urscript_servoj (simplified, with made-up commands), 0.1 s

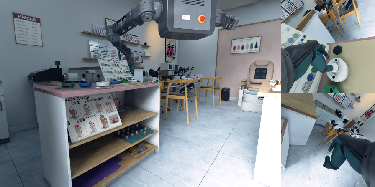R joints 98 70 -75 110 76 -82 40, 544 -333 1260, 1 0 -100, 100 -1 1, 11, tips 17 29 107, 17 65 108, 7 44 74, -10 40 66. L joints 70 43 -94 79 60 -36 30, 650 221 891, 0 0 -100, -94 34 0, 16, tips 15 -25 124, 16 -69 126, 6 -43 74, -10 -40 66. Torso joints 427. Base. Camera -900 531 916, 96 -25 -15, -25 -97 0
right: servoj([1.7052, 1.2277, -1.3018, 1.9225, 1.3303, -1.4262, 0.6958])
right: rq_move(227)
right: set_thumb([0.017, 0.029, 0.107])
right: set_index([0.017, 0.065, 0.108])
right: set_middle([0.007, 0.044, 0.074])
right: set_ring([-0.010, 0.040, 0.066])
left: servoj([1.2219, 0.7580, -1.6363, 1.3804, 1.0434, -0.6358, 0.5235])
left: rq_move(212)
left: set_thumb([0.015, -0.025, 0.124])
left: set_index([0.016, -0.069, 0.126])
left: set_middle([0.006, -0.043, 0.074])
left: set_ring([-0.010, -0.040, 0.066])
set_torso([0.427])
set_base([0.000, 0.000, 0.0000])

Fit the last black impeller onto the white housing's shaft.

right: servoj([1.7048, 1.2287, -1.3017, 1.9233, 1.3311, -1.4253, 0.6959])
right: rq_move(226)
right: set_thumb([0.017, 0.028, 0.107])
right: set_index([0.018, 0.065, 0.108])
right: set_middle([0.007, 0.044, 0.073])
right: set_ring([-0.010, 0.040, 0.065])
left: servoj([1.2225, 0.6127, -1.6252, 1.2011, 1.1426, -0.6122, 0.3779])
left: rq_move(211)
left: set_thumb([0.016, -0.024, 0.124])
left: set_index([0.016, -0.069, 0.125])
left: set_middle([0.006, -0.043, 0.075])
set_base([0.000, 0.000, -0.0001])
